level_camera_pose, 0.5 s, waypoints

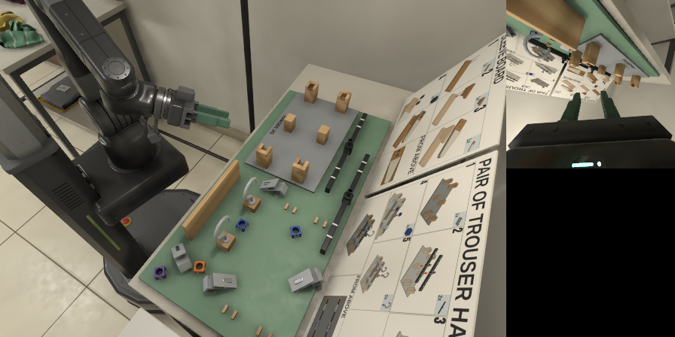R -89 468 522, 93 38 1, -16 35 92, 37. Base. Camera 630, -4 78 62, 100 5 0
R478617381593538501484535592037 B500500500

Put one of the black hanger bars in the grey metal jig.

R496616382580560493454568557037
